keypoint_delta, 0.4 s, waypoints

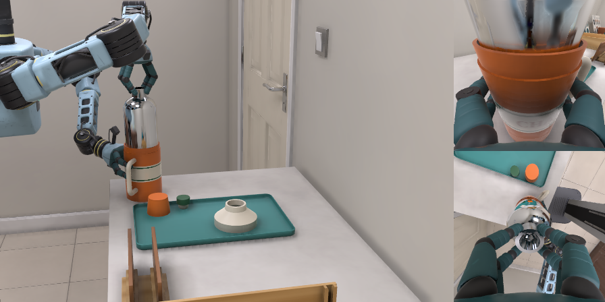R -260 326 1570, 0 100 0, -87 0 -49, 20, tips 20 -17 130, 19 19 130, -19 18 130, -19 -17 130. L -268 566 1574, 86 21 -47, -48 0 -88, 105, tips 19 61 131, 19 -61 131, -19 -60 132, -19 60 131. Base. Camera 663, 0 31 95, 100 0 0

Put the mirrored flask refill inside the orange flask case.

R500583500488500493514500507t498524489i501461475m501462476r501536477 L500501500507499513493499487t500471503i500550500m500551499r500453500 B500500500
